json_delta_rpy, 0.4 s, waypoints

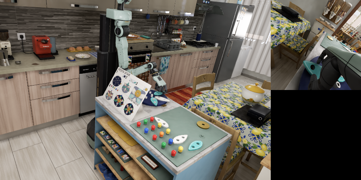R 555 146 41, -2 9 -100, 100 1 -2, 28, tips 22 24 130, 22 89 132, 8 54 76, -13 52 67. Base. Camera 1629 -1123 812, -68 60 -43, 62 78 11

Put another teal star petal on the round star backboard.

{"arm": {"position": {"x": 0.1, "y": 0.1, "z": -3.0}, "rotation": {"roll": 0.7, "pitch": 0.0, "yaw": 0.0}, "grip": 0.11, "thumb": {"thumb_x": -0.1, "thumb_y": 7.9, "thumb_z": -1.9}, "index": {"index_x": 1.0, "index_y": -7.2, "index_z": -2.2}, "middle": {"middle_x": 0.0, "middle_y": 0.0, "middle_z": -0.1}, "ring": {"ring_x": 0.0, "ring_y": 0.0, "ring_z": -0.1}}, "base": {"forward": 0.1, "left": 0.0, "turn_left": 0.0}}
